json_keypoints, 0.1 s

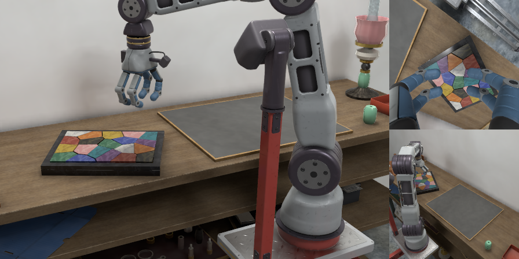R 628 337 164, -1 0 -100, -56 83 0, 45, tips 19 -30 131, 18 30 131, -18 30 131, -18 -30 131. Camera -587 785 620, 83 -41 -38, -44 -90 1
{"arm": {"points": [628.9, 337.4, 284.3, 646.4, 310.6, 164.2, 610.0, 363.9, 164.3], "thumb": [18.7, -30.3, 130.5], "index": [18.4, 30.3, 130.9], "middle": [-18.4, 30.4, 130.9], "ring": [-18.4, -29.8, 130.6]}}

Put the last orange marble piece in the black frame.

{"arm": {"points": [629.1, 337.6, 286.3, 646.4, 310.6, 166.2, 609.9, 363.9, 166.3], "thumb": [18.7, -30.4, 130.6], "index": [18.4, 29.7, 130.8], "middle": [-18.4, 29.9, 130.8], "ring": [-18.4, -29.8, 130.5]}}
